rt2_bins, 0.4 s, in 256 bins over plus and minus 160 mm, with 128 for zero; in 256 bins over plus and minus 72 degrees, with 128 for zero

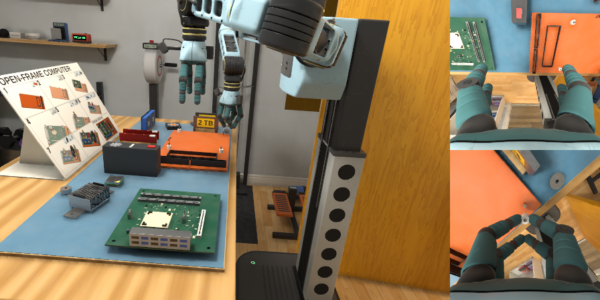R 292 -88 71, -1 0 -100, -70 -71 1, 8, tips 19 -11 130, 19 12 131, -19 5 128, -19 -6 128. L 395 249 243, 0 0 -100, 0 -100 0, 112, tips 19 66 131, 19 -66 131, -19 -66 131, -19 66 131. Base. Camera 294 1067 396, 1 -94 -35, -100 -3 6

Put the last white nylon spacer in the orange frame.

0 136 120 123 129 129 128 255 128 128 128 128 128 128 128 128 128 128 128 128 128 128 128 128 128 128 0 128 128 128 128 128 128 128 128 128 128 128 128 128 128 128
